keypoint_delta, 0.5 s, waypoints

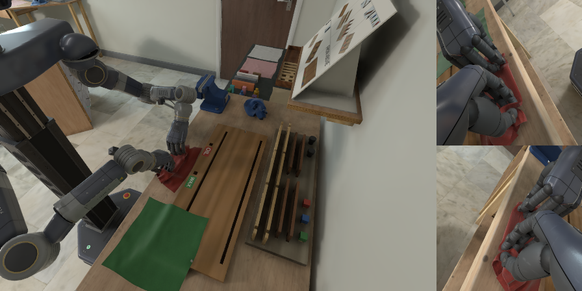R -221 693 500, 0 100 0, 38 0 92, 1, tips 16 44 121, 21 60 125, 4 62 124, -13 59 122, -28 61 109. L -172 692 613, 0 100 0, 32 0 95, 2, tips 14 -43 122, 21 -58 124, 4 -61 124, -12 -58 122, -28 -59 109. Base. Camera 720, 1 74 68, 100 -1 0

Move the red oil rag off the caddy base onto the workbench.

R518452495501500501497500493t501510496i500491497m500497499r500499500l500500500 L516452493498500497500500506t503489496i500508497m500501500r500500500l500500500 B500500500
